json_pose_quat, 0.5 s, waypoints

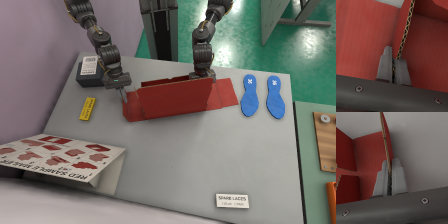R 450 -239 60, 61 3 -79, 1 -100 -4, 3. L 468 130 19, 44 0 -90, 0 -100 1, 3. Base. Camera 866 -51 798, -40 1 -92, 15 99 -6
{"right": {"position": [0.450, -0.239, 0.060], "rotation": [0.019, -0.946, 0.004, -0.324], "gripper": 0.003}, "left": {"position": [0.468, 0.130, 0.019], "rotation": [0.003, 0.974, 0.003, 0.228], "gripper": 0.003}, "base": [0.000, 0.000, 0.000]}

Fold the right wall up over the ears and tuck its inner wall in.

{"right": {"position": [0.451, -0.223, 0.097], "rotation": [0.022, -0.946, 0.000, -0.324], "gripper": 0.000}, "left": {"position": [0.468, 0.130, 0.008], "rotation": [-0.002, 0.974, 0.010, 0.225], "gripper": 0.000}, "base": [0.000, 0.000, -0.001]}
